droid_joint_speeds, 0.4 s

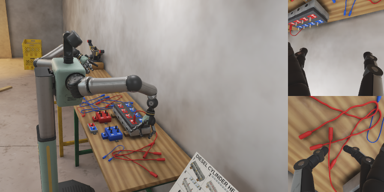R joints 112 42 -132 95 -77 16 -3, 496 -364 147, -19 -17 -97, -76 65 4, 33, tips 0 -27 145, 23 103 129, 0 24 147, -23 103 129. L joints 111 128 -82 117 -69 34 -26, 361 523 374, 73 -42 -54, 50 86 0, 126, tips 0 76 145, 23 -100 131, 0 -74 147, -23 -103 129. Torso joints 829. Base. Camera -190 -1624 1026, 42 82 -38, 90 -42 9

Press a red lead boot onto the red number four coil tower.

[-0.52, -0.43, -0.19, -0.62, 0.09, -0.04, 0.03, 0.73, 0.000, 0.000, 0.000, 0.000, 0.000, 0.000, 0.000, 0.000, 0.000, 0.000, 0.000, 0.000, 0.00, 0.01, 0.01, 0.01, -0.01, 0.01, 0.00, 0.00, 0.000, 0.000, 0.000, 0.000, 0.000, 0.000, 0.000, 0.000, 0.000, 0.000, 0.000, 0.000, -0.002, 0.000, 0.000, 0.000]
